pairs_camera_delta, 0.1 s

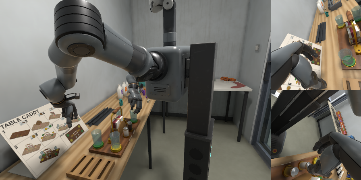R -7 129 882, -25 96 13, 46 24 -86, 44, tips 17 16 124, 26 77 125, 6 77 125, -13 40 66. L -323 156 690, 7 96 27, 22 25 -94, 72, tips 17 -2 123, 28 -90 125, 6 -91 124, -13 -40 66. Base. Camera 545, -6 -96 -27

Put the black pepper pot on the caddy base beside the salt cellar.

R: position x=+1 y=-2 z=+2 rotation rx=+0.0 ry=-0.1 rz=+0.0 grip=+1 thumb thumb_x=+0 thumb_y=+0 thumb_z=+0 index index_x=+0 index_y=+0 index_z=+0 middle middle_x=+0 middle_y=+0 middle_z=+0 ring ring_x=+0 ring_y=+0 ring_z=+0 | L: position x=+1 y=-1 z=+0 grip=+1 thumb thumb_x=+0 thumb_y=+1 thumb_z=+0 index index_x=+0 index_y=+0 index_z=+0 middle middle_x=+0 middle_y=-1 middle_z=+0 ring ring_x=+0 ring_y=+0 ring_z=+0 | base forward=+0 left=+0 turn_left=+0.0
